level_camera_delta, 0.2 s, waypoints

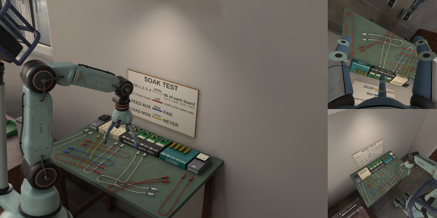R -156 815 1320, 0 100 0, -78 0 63, 142, tips 0 -82 147, 71 41 147, -71 41 147. Base. Camera 1131, 1 45 89, 100 -3 0

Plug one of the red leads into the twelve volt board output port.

R500500500 B531528516
